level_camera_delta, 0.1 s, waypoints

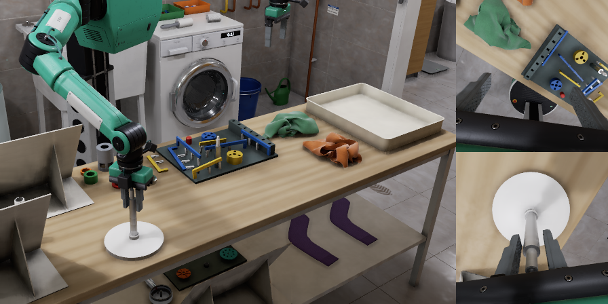R -228 887 1297, 1 100 0, 94 -1 -35, 31. L 197 601 1961, 0 100 0, -50 0 -87, 110. Base. Camera 1017, 2 48 88, 100 -4 0

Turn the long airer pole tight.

R500500500500446501500 L500500500500500500500 B500500500
